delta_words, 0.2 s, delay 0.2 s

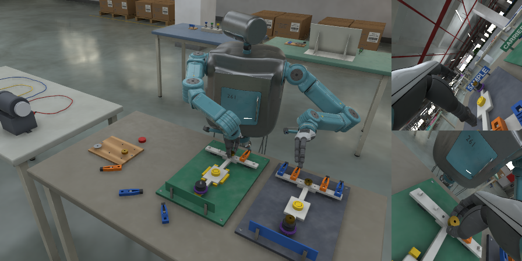R 162 696 1002, 0 100 0, 49 1 87, 22, tips 15 28 125, 24 65 126, 7 65 126. L 383 617 832, -13 71 -69, 39 68 62, 96, tips 15 12 123, 21 -106 124, 4 -106 125. Base. Camera 748, 1 51 86, 100 -2 0

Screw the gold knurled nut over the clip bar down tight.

R down 1 cw 29 close 17t501512496i499496499m500494497 L right 0i500500500m500500500
